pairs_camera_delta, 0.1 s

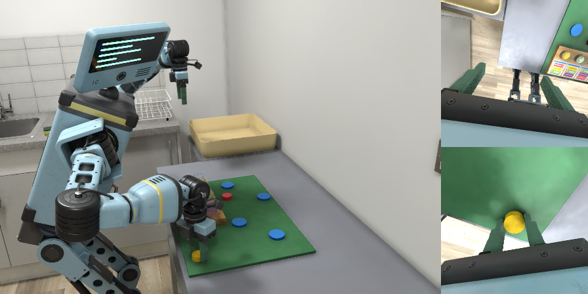R -66 311 1137, 4 93 35, 78 19 -59, 34. L -164 -206 1672, 4 94 35, 25 33 -91, 100. Base. Camera 717, -4 -93 -35

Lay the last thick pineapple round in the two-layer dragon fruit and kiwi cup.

R: position x=-1 y=-21 z=+5 rotation rx=+0.0 ry=+0.0 rz=-0.1 grip=-1 | L: position x=+0 y=+0 z=+0 | base forward=+0 left=+0 turn_left=+0.0
